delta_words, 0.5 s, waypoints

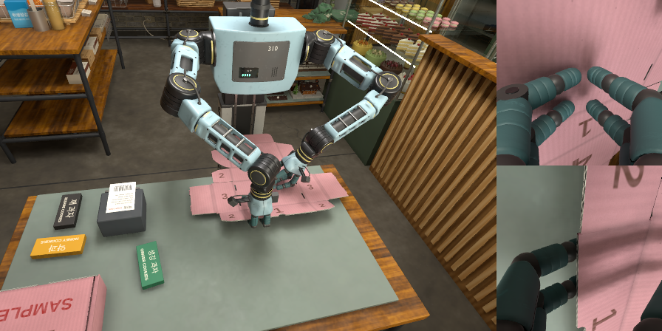R 79 730 545, 0 100 0, -23 0 97, 70, tips 19 6 123, 19 92 115, -19 92 115, -19 6 120. L 153 739 726, -53 85 -9, -82 -53 -22, 4, tips 19 15 131, 19 -6 127, -19 -12 130, -19 15 131. Base. Camera 776, 5 67 74, 100 -7 0

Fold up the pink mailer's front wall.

R right 1 up 1 away 1 tipaway 0 close 3t500503498i500500499m500500499r500509493 L left 3 down 8 away 1 tipaway 0 open 18t500500500i500481507m500495501r500500500 B500500500
